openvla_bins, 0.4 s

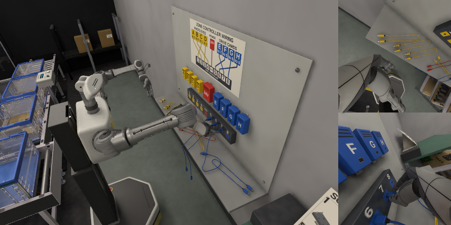R 300 113 1326, 88 18 44, 30 52 -80, 1, tips 17 41 135, 17 67 137, 7 49 67, -11 46 60. L -165 -174 1688, 15 85 -51, -33 -44 -84, 104, tips 9 10 133, 25 -112 135, 6 -113 135, -11 -113 131. Base. Camera 1856, -10 -79 -60

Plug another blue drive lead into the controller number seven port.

130 128 129 127 129 126 0 130 141 121 131 116 121 128 128 128 128 128 128 128 128 128 128 128 128 255 128 128 128 128 128 128 128 128 128 128 128 128 128 128 128
